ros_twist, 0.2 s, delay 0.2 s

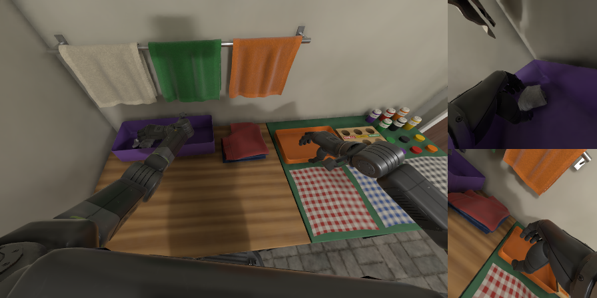R 449 -277 944, 24 9 -97, 91 33 26, 56, tips 15 11 124, 21 82 125, 4 82 125, -13 82 122, -27 85 109. L 556 421 827, 1 58 -81, 6 -81 -58, 56, tips 15 -11 124, 21 -82 126, 4 -82 125, -12 -83 121, -28 -85 109. Base. Head 5 52. Camera 74 5 1419, 60 5 -80, 9 -100 0

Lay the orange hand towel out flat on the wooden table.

right_twist: {linear: {x: 0.000, y: 0.000, z: 0.000}, angular: {x: 0.00, y: 0.00, z: 0.00}}
right_gripper: {position: 0.057}
right_thumb: {thumb_x: 0.000, thumb_y: 0.000, thumb_z: 0.000}
right_index: {index_x: 0.000, index_y: 0.000, index_z: 0.000}
right_middle: {middle_x: 0.000, middle_y: 0.000, middle_z: 0.000}
right_ring: {ring_x: 0.000, ring_y: 0.000, ring_z: 0.000}
right_little: {little_x: 0.000, little_y: 0.000, little_z: 0.000}
left_twist: {linear: {x: 0.004, y: -0.050, z: 0.024}, angular: {x: -0.10, y: 0.08, z: -0.04}}
left_gripper: {position: 0.056}
left_thumb: {thumb_x: 0.000, thumb_y: 0.000, thumb_z: 0.000}
left_index: {index_x: 0.000, index_y: 0.000, index_z: 0.000}
left_middle: {middle_x: 0.000, middle_y: 0.000, middle_z: 0.000}
left_ring: {ring_x: 0.000, ring_y: 0.000, ring_z: 0.000}
left_little: {little_x: 0.000, little_y: 0.000, little_z: 0.000}
cmd_vel: {linear: {x: 0.000, y: 0.000}, angular: {z: 0.00}}
head: {pan: 0.00, tilt: 0.00}
